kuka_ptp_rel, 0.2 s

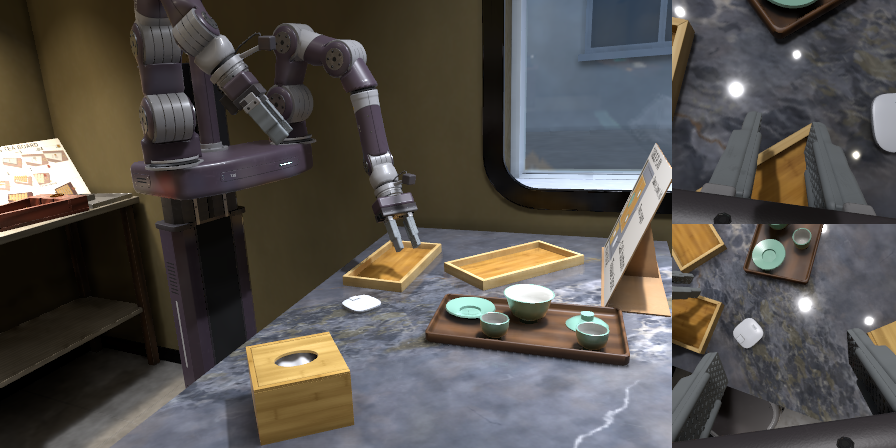R joints 17 2 4 128 53 39 80, 419 -179 416, 43 39 -81, 67 -74 -1, 94. L joints 7 13 84 73 137 27 12, 446 168 107, 52 -25 -82, -43 -90 0, 36. Torso joints 776. Base. Camera 1159 -856 503, -65 71 -26, 75 66 -8

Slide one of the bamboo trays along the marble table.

R: PTP_REL {A1 0.16, A2 -0.06, A3 0.02, A4 0.06, A5 0.04, A6 0.09, A7 -0.16}
L: PTP_REL {A1 -0.08, A2 -0.17, A3 0.11, A4 0.07, A5 0.17, A6 0.00, A7 -0.11}
SET_base({forward 17.6, left 51.1, turn_left 0.09})
